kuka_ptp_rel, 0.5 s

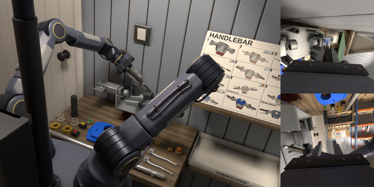R joints 23 41 14 108 60 58 38, 459 -61 224, 11 97 -23, -99 11 2, 36. L joints -5 55 2 62 38 58 -9, 636 -15 248, 10 -81 -58, 4 -58 81, 21. Torso joints 560. Base. Camera -473 -458 850, 81 31 -50, 40 -91 9

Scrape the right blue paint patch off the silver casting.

R: PTP_REL {A1 -0.02, A2 0.06, A3 -0.02, A4 -0.12, A5 -0.04, A6 0.04, A7 0.09}
L: PTP_REL {A1 0.54, A2 1.32, A3 0.15, A4 0.61, A5 -0.18, A6 -1.53, A7 -1.49}
L: GRIP(0.0)
